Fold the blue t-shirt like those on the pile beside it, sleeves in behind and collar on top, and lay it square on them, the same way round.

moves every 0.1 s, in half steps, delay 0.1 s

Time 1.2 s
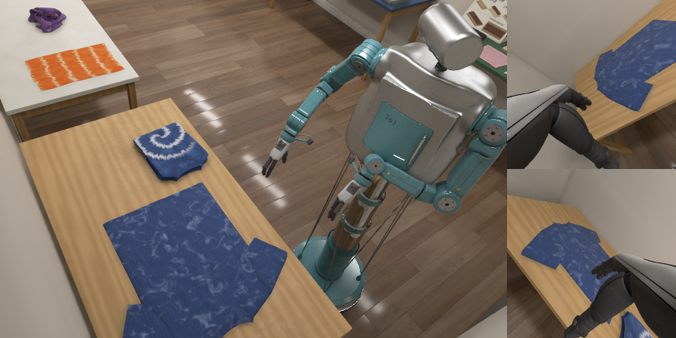C548 R561802528500600500431500428096t515488623i521606624m504606625e617735604 L621791472500600500569500572096t515512623i521394624m504394625e706751463

hold
B500497499
B500488495
B500476490
B500464485
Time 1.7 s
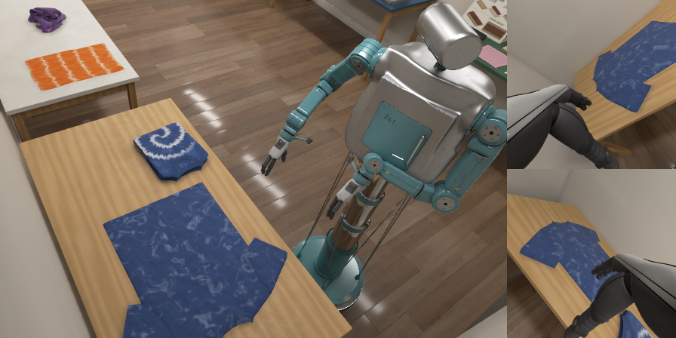C548 R559802531500600500430500428096t515488623i521606624m504606625e616735605 L618791474500600500570500572096t515512623i521394624m504394625e704751464

B499454481
B499446478
B499441476
B499438475
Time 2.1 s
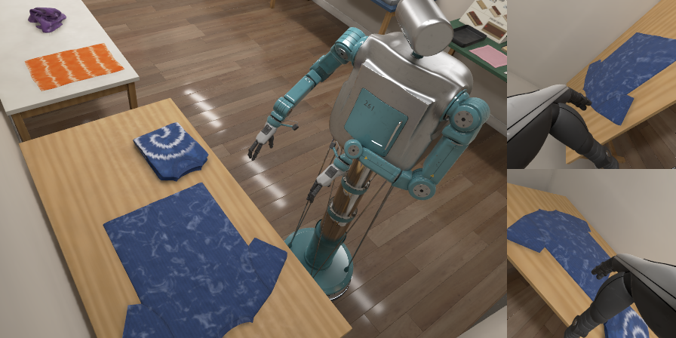C548 R545802554500600500426500433096t515488623i521606624m504606625e607735622 L600791494500600500574500567096t515512623i521394624m504394625e687751476

B498438474
B498439474
B499443476
B499449479
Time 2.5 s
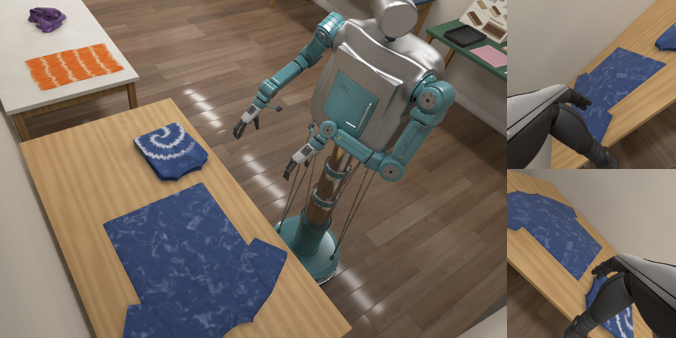C548 R528803584500600500421500439096t515488623i521606624m504606625e596735647 L579791520500600500579500561096t515512623i521394624m504394625e664751495

B499457482
B500467486
B500478491
B500490496
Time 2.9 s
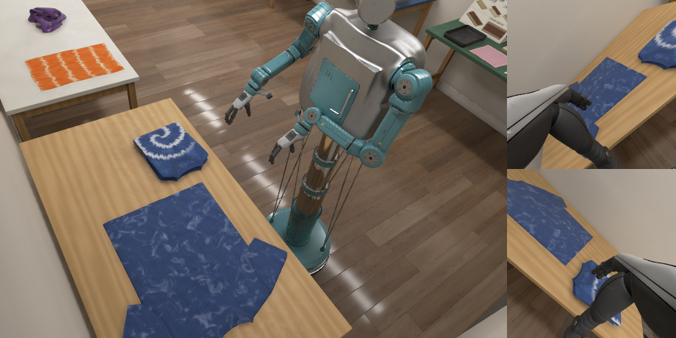C548 R519803605500600500418500443096t515488623i521606624m504606625e590735666 L566791538500600500582500557096t515512623i521394624m504394625e649751510

hold
hold
hold
hold
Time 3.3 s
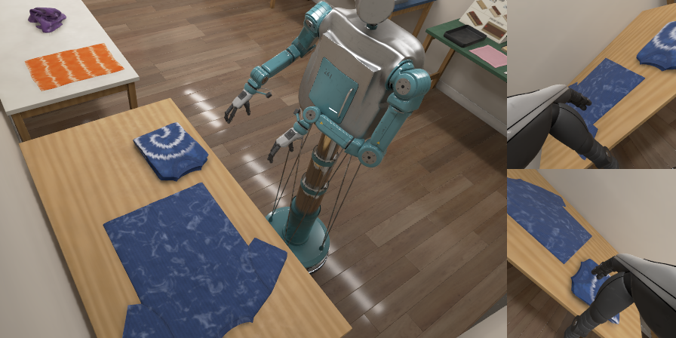C548 R519802605500600500418500443096t515488623i521606624m504606625e589735668 L566791538500600500582500557096t515512623i521394624m504394625e647751512

hold
hold
hold
R480494469t500501500i500499500m500499500 L500500461t500499500i500501500m500501500
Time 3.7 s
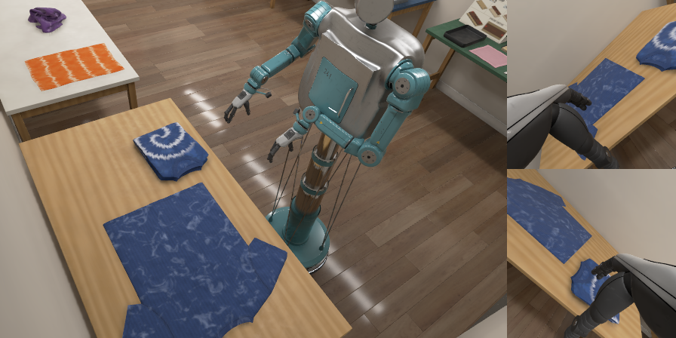C548 R519802606500600500418500443096t515488623i521606624m504606625e589735668 L566791538500600500582500557096t515512623i521394624m504394625e647751511

R459490443t500504501i500498501 L500502427t500496501i500502501
R449490428t500518504i500488503m500492500 L499504408t500482504i500512503m500508500
R451490427t500505501i500494501m500495500 L499504408t500495501i500506501m500505500
R451488427t500501500m500495500 L500502410m500505500
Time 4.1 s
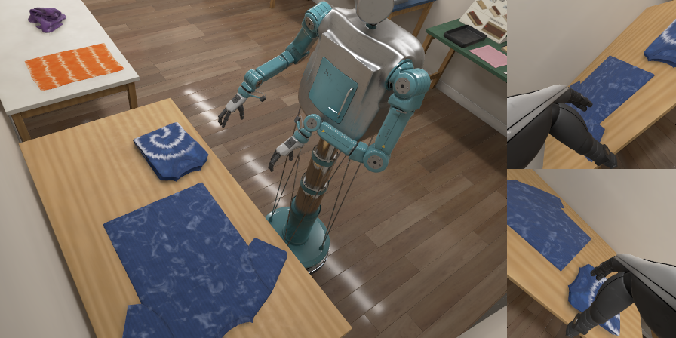C548 R511801594500600500418500443087t515498626i521598626m504601625e582740660 L565792524500600500582500557087t515502626i521402626m504399625e650749504

R452488431t500501500i499500500m500499500 L501502412t500499500i499500500m500501500e514482441
R452488431t500499499i500501499m500498500 L501502412t500501499i500499499m500502500e514478441
R451488429t500501500i500499500 L500502410t500498500i500501500
R449488428t500512501i500492501m500495500 L499502408500498500500t500488501i500508501m500505500
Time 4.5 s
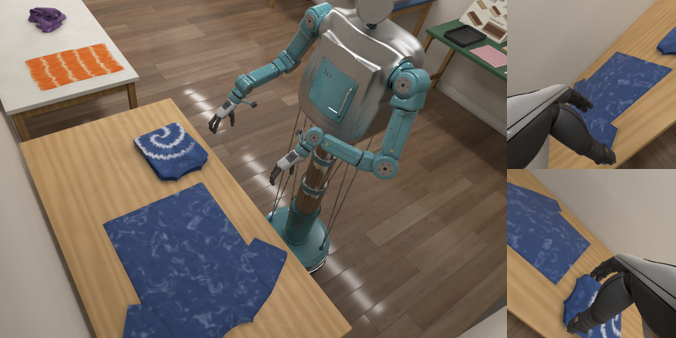C548 R500798579500600500418500443085t515498625i521597626m504599625e572745647 L566792505500600500582500557085t515502625i521403626m504401625e654746492

R449488429t500502500i500497500 L500502410t500498500i500503500
R452488431t500500499i500498499m500495500 L499502413t500499499i500502499m500505500
R452488431t500498499i500500499m500495500 L499502413t500502499i500500499m500505500
R451488429t500501499i500497499m500495500 L501502412t500499499i500503499m500505500
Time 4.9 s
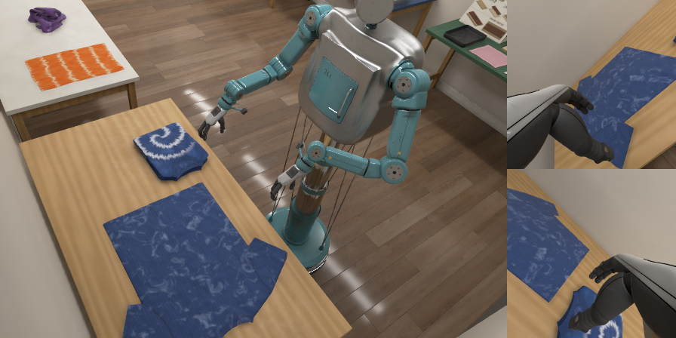C548 R490796564500600500418500443077t515501625i521593626m504593625e561746632 L565792486500600500582500557076t515498625i521407626m504407625e656741482

R451488429500498500500t500503500i500495500m500495500 L500502410t500497500i500505500m500505500
R451488429t500504500i500495500m500495500 L500502410t500496500i500505500m500505500e505470462
R453488434t500504500i500495500m500496500 L500502416t500495500i500505500m500504500e502472465
R471492458t500504500 L502502448t500498500i500501500m500501500
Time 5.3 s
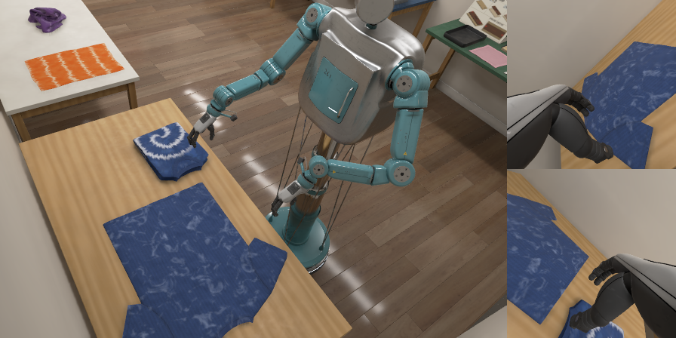C548 R479793549501600500418501443068t515504625i521587625m504587625e551742616 L565793467500600500582500557067t515495625i521413625m504413625e658736475

R490498485499500503500i500497500 L502500482t500491500i500507500m500504500
Rt500510500i500493500m500496500 Lt500499500i500501500m500501500
Rt500501500i501500500m500499500 Lt500495500i500504500m500502500
R501500502i500502500m500501500 Lt500502500i500498500m500499500
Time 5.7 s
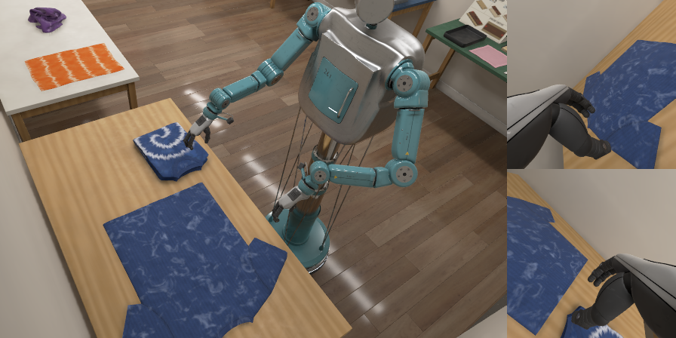C548 R477793545500600500418500443056t515511625i521581625m504584625e548739610 L565793463500600500582500557058t515490625i521417625m504416625e658733472

R500502500i500504500 L499504498t500502500
R500510500m500501500e500510500 L499510498e500514506
R498520501e501520497 L501518502e502530510
R500528500e501530497 L501528502e502540512
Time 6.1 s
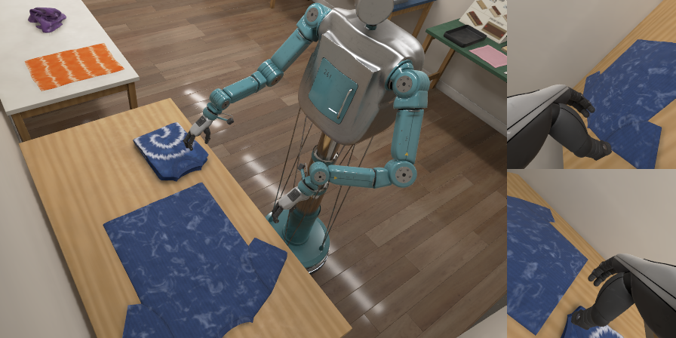C548 R477794545500600500418500443062t515508625i521585625m504585625e548740610 L565794462500600500582500557061t515491625i521415625m504415625e658734472

R500534500e501536497 L498536501e501546513
R500544500e501540497 L498546501e501550513
R500554500e501542497 L500554500e499554515
R500548500e501542497 L500548500e500550511
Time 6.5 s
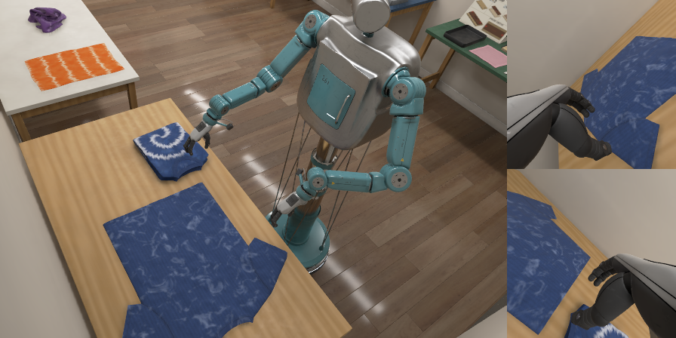C548 R477803545500600500418500443062t515508625i521585625m504585625e548747610 L565803463500600500582500557061t515491625i521415625m504415625e658744475

R500540500e499542498 L500540500e500546506
R500538500e500542500 L500538500e502546506
R500542500e500542500 L500542500e500548506
R500544500e499542498 L500544500e500548506
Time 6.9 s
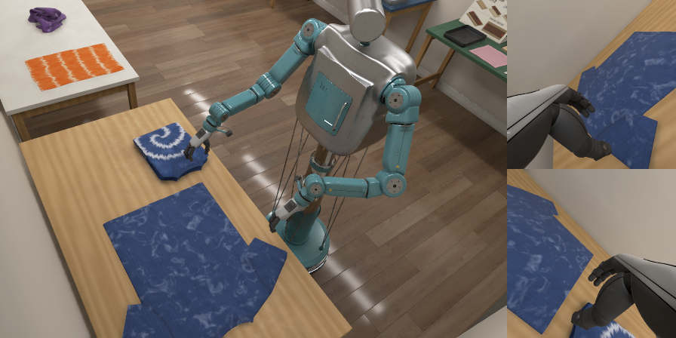C548 R477812545500600500418500443062t515508625i521585625m504585625e549756609 L565812463500600500582500557061t515491625i521415625m504415625e658754477

R500542500e499542498 L500540500e500546504
R500542500e499542498 L500542500e500546504
R500540500e500542500 L500540500e500546504
R500540500e500544500 L500540500e500546504
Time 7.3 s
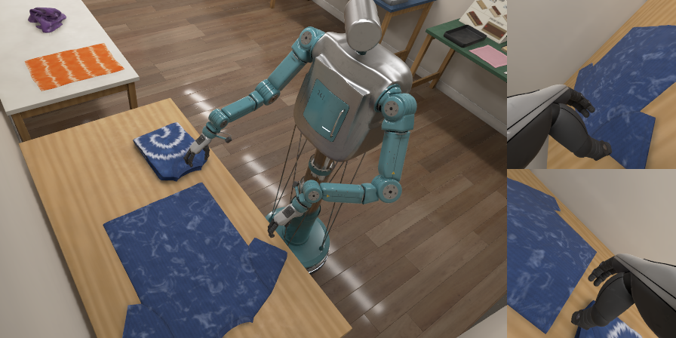C548 R477822545500600500418500443062t515508625i521585625m504585625e549765609 L565822463500600500582500557061t515491625i521415625m504415625e658764478

R500542500e500544500 L500542500e500546504
R500542500e500544500 L500542500e500546504
R500542500e499544498 L500542500e500546504
R500540500e500544500 L500540500e500546504
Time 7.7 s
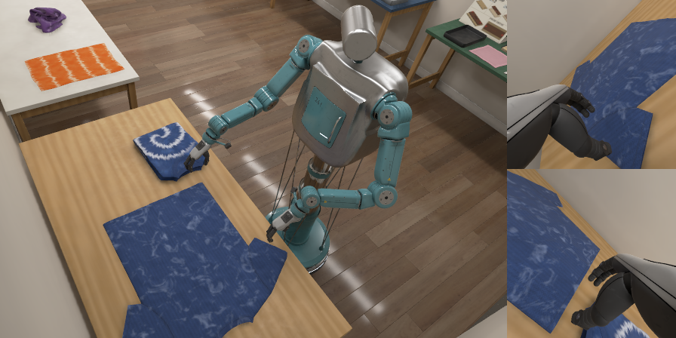C548 R477830545500600500418500443062t515508625i521585625m504585625e549774609 L565830463500600500582500557061t515491625i521415625m504415625e658774479

R500542500e500544500 L500542500e500546504
R500542500e500544500 L500542500e500546504
R500540500e500544500 L500542500e500546504
R500542500e500544500 L500542500e500546504
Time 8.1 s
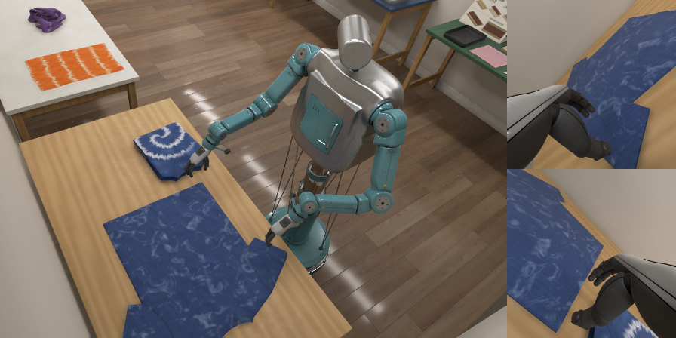C548 R477839545500600500418500443062t515508625i521585625m504585625e549784609 L565839463500600500582500557061t515491625i521415625m504415625e658783480

R500542500e499544498 L500542500e500546506
R500540500e500544500 L500540500e500546506
R500540500e500544500 L500538500e500546504
R501542502e500544500 L500540500e500548506
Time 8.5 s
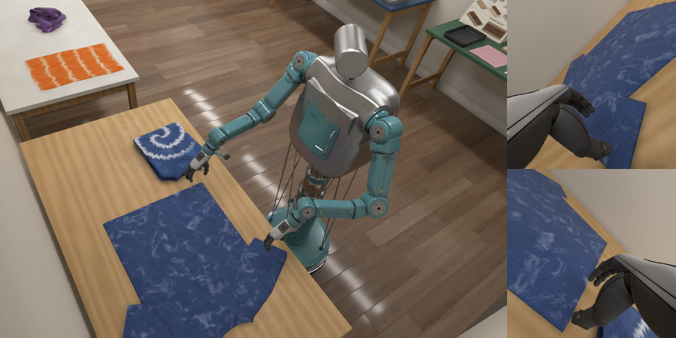C548 R477848545500600500418500443062t515508625i521585625m504585625e549793609 L565848463500600500582500557061t515491625i521415625m504415625e658793482

R500536500e500544500 L500538500e500548506
R500528500e498544501 L500530500e500546504
R500520500e498534501 L500518500e500536504
Le500520506
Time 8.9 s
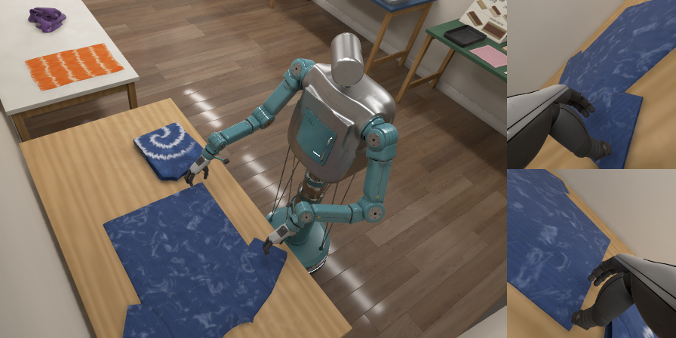C548 R477855545500600500418500443062t515508625i521585625m504585625e549803609 L565855462500600500582500557061t515491625i521415625m504415625e658803483

hold
L500502500
hold
hold
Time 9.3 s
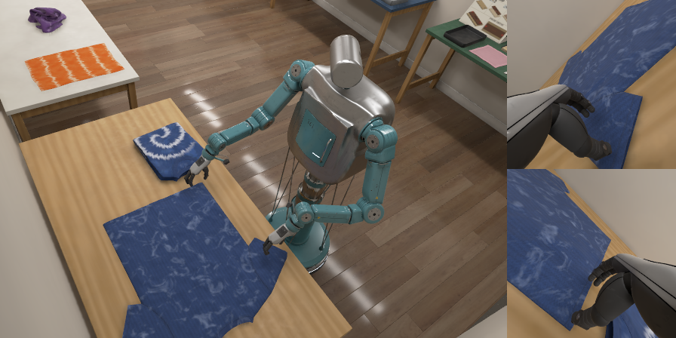C548 R477855545500600500418500443062t515508625i521585625m504585625e549805610 L565855463500600500582500557061t515491625i521415625m504415625e658806483

hold
R502520499t500503500i500497500m500497500e495496504 L502518499
R502536499t500506500i500495500m500498500e490494506 L504536500t500494500i500504500m500502500
R501542502t500501500i500498500m500498500e493496503 L504544500t500498500i500502500
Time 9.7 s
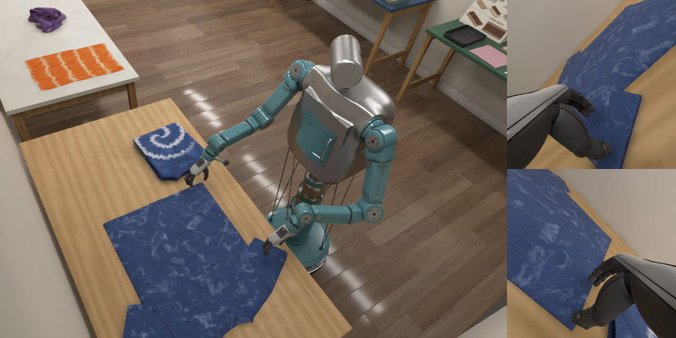C548 R477858545500600500418500443059t515510625i521584625m504584625e548804610 L566858463500600500582500557061t515491625i521415625m504415625e658806484

R500538500t500504500i500495500m500495500 L504538500t500496500i500505500m500505500
R502530499t500504500 L504530499t500496500i500505500m500505500
R502524499m500495500 L502526499m500505500
R500520500t500503500i500498500m500499500 L500520500m500501500
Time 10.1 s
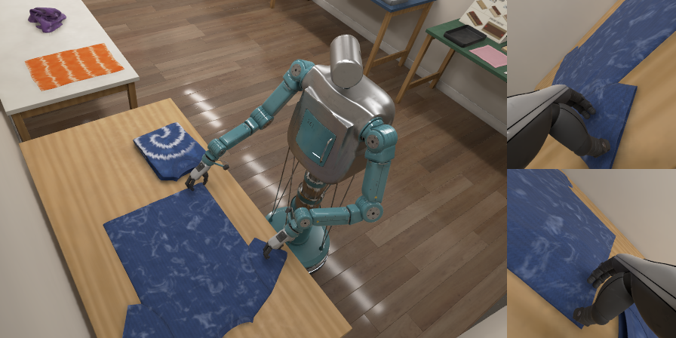C548 R477865545500600500418500443049t515515625i521578625m504579625e548804610 L566865462500600500582500557050t515486625i521421625m504420625e658807486

R500516500t500511498i500492499m500496499 L501516502t500488498i500508499m500504499
R500512500t500502500i500498500m500499500 L500512500t500498500i500502500m500501500
R500510500t500498500i500502500e492496501 L500510500t500502500i500498500
R500508500e487496505 L500508500
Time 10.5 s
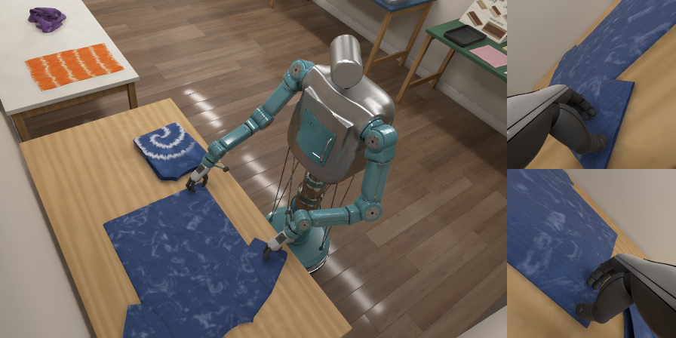C548 R477868545500600500418500443040t515520624i521574625m504577625e548804609 L566868462500600500582500557040t515480624i521426625m504423625e658807487

Re490496506
R501506502501500497500t500497500m500501500 Lt500503500i501498500
Ri500502500m500502500
hold
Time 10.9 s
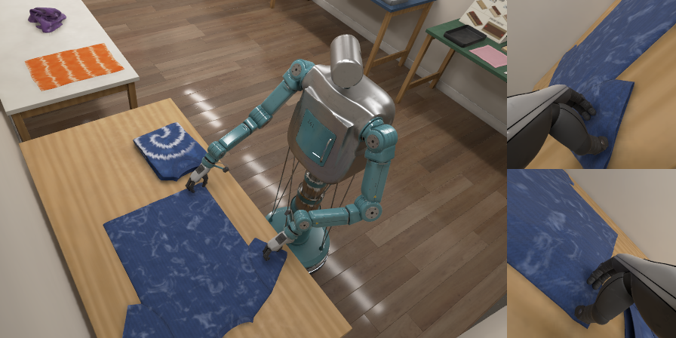C548 R477869545500600500418500443044t515517624i521576625m504576625e546803610 L566869462500600500582500557044t515482624i521424625m504423625e657807487

Ri501502501 L501506502t500503501i500498501
Ri501502501m499502501 Lm499498501
hold
Ri500503500 Lt500504500
Li500498500
Rt500500501
hold
Rt500503500i500499500m500499501 Lt500501500i501500500m501500500
Rt501510499i500494500m500497500 Lt501494499i500505499m500502499
Rt501519496i500488498m500494499 Lt501488498i500508499m500504499
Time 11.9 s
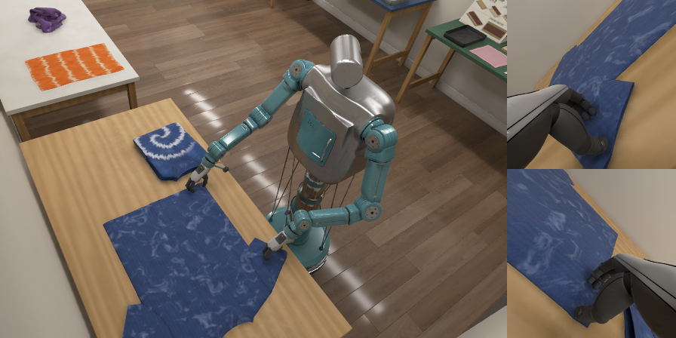C548 R477868545500600500418500443046t515516625i521577625m504577625e546803610 L566869463500600500582500557045t515483624i521423625m504423625e657807487

Rt501520495i500486497m500492498 Lt501484497i500510498m500505499
Rt500512497i500491498 Lt501484497i500511498m500506499
Rt500501500i500497500m500496500 Lt501487497i500510498m500506499
Rt500496502i500501501m500499501 Lt500494499i500506499m500505500
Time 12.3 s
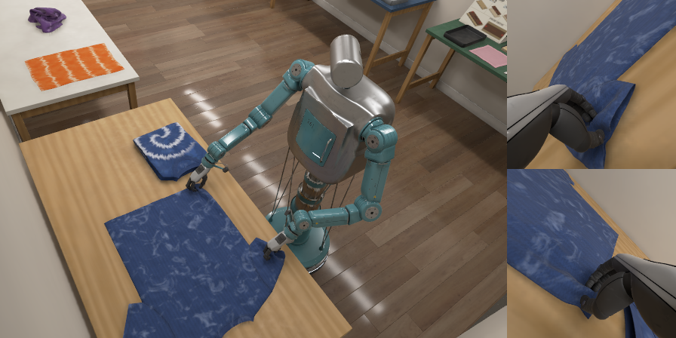C548 R477869545500600500418500443015t516536621i521564623m504569623e546803610 L566869462500600500582500557022t516468622i521433624m504429624e657807487

Rt500493502i500503501 Lt500500501
Rt499491503i500506502m500503502 Lt499503502i500500501m500502501
Rt499492502m500501502 Lt499504502
Rt499496501i500502501m500499501 Lt500501501i500501501m500502501
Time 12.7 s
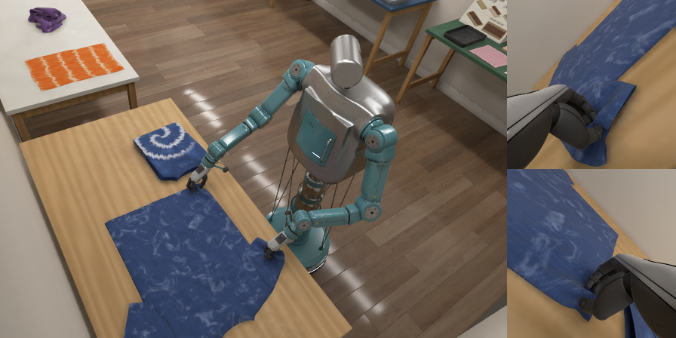C548 R477869545500600500418500443022t516530623i521566624m504568624e546803610 L566869463500600500582500557013t516464622i521438623m504433624e657807487

Rt500504499i500499500m500499500 Lt500501500m500503500
Rt501513497i500494499m500497499 Lt500502501i500500501
Rt502518495i500491497m500496498
Rt502518495i500489497m500494499 Lt500500501
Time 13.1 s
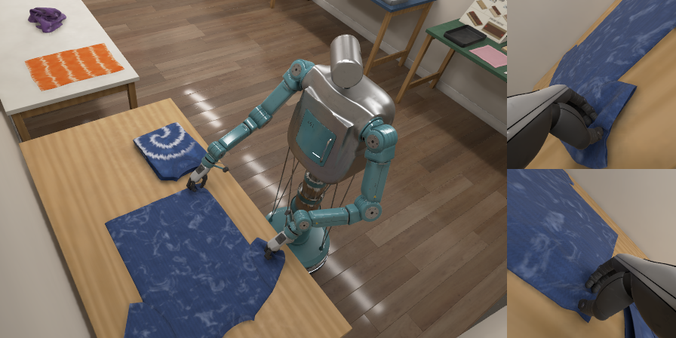C548 R477869545500600500418500443020t515531623i521566625m504568625e546803610 L566869463500600500582500557014t516466623i521439624m504435624e657807487

Rt502516494i500489497m500494499 Li500500501m500502500
Rt501510496m500495499 Lt500501500
Rt501513495i499490497m500494499 Lt500496499i500503499m500503500
Rt501511496i499491497m500496499 Lt500492498i500506498m500504500
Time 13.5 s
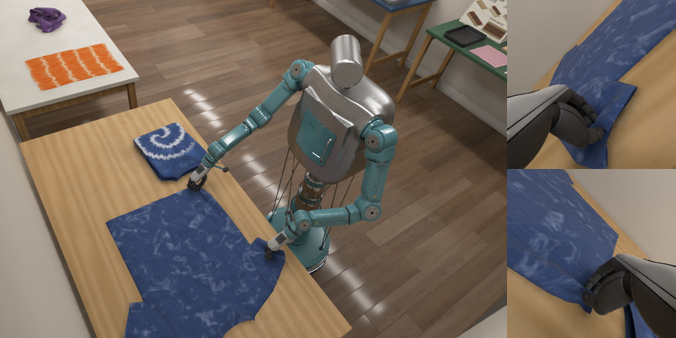C548 R477869545500600500418500443001t517544620i521559623m504561623e546803610 L566869463500600500582500557013t516466623i521439625m504436624e657807487

Rt501515494i499488496m501495499 Lt501485495i499510496m500506498
Rt501513495 Lt502481493i499512496m500507498
Rt502519491i500484494m500494498 Lt503478490i499515494m500508497
Rm500494498 Lt503477489i499517493m500508497
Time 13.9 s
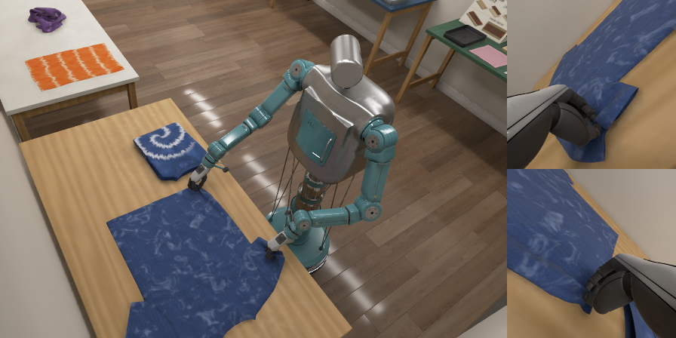C548 R477869545500600500418500443000t517544621i520559624m505559623e546803610 L566869463500600500582500557002t516459622i520444623m504442623e657807487

Rt502522489i499481493m500493498 Lt503476488i500518492m501507497
Rt502523488i499481492m500493497 Lt504475488i501519492m501507498
Ri499480492m500493497 Lt503475487i499520492
Rt503524488m500493497 Lt502475487i492516493m500507497
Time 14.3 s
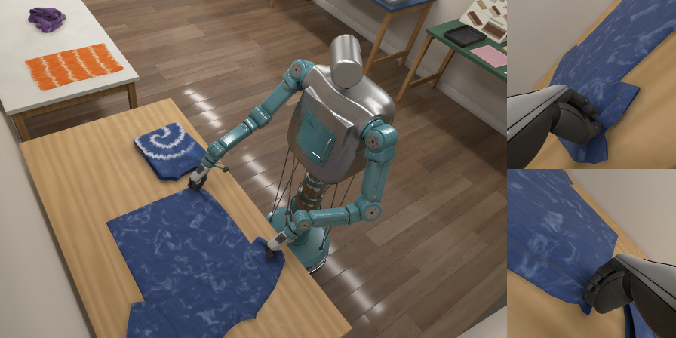C548 R477869545500600500418500443000t516544621i521559624m504557623e546803610 L566869463500600500582500557000t517457622i527446623m505445623e657807487

Rm501493497 Li493516493m500508497
Rt504525487i499480491m501493497 Lt507476488i499520491
Rt504525487i500479491 L501504497t509475488m501510496
hold
